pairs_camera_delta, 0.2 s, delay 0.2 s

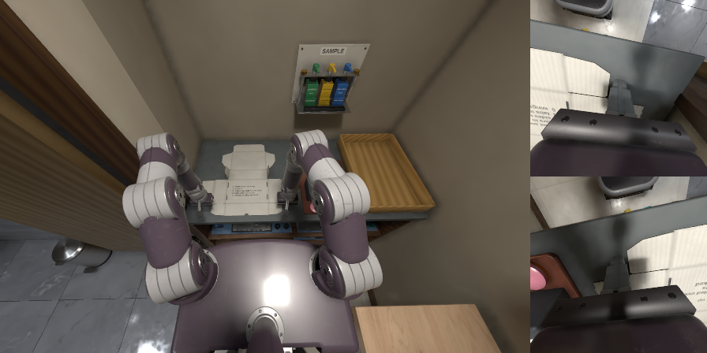R 104 156 914, 0 55 84, -100 2 -1, 0. L -295 163 909, 0 56 83, -100 2 -1, 0. Base. Camera 1710, 0 -55 -83

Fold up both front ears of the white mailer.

R: position x=-9 y=+1 z=+0 rotation rx=+0.1 ry=+0.0 rz=+0.0 grip=+1 | L: position x=+13 y=+1 z=+2 rotation rx=-0.2 ry=+0.0 rz=-0.1 | base forward=+0 left=+0 turn_left=+0.0
